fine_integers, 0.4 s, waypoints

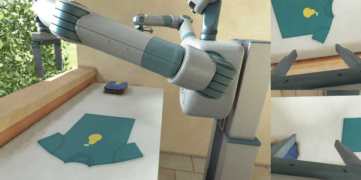R 412 -464 1138, 2 5 -100, 18 98 5, 128. L 717 68 1147, 0 0 -100, 0 100 0, 128. Base. Camera 215 797 1339, 15 -94 -32, -99 -17 3
41180,-46416,113793,2807,31083,821,12800,71730,6826,114720,1,-31393,-27,12800,0,0,0

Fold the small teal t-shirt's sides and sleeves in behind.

41801,-49858,106785,9412,29731,3095,12800,71735,6836,114728,3,-31394,-22,12800,1,9,3
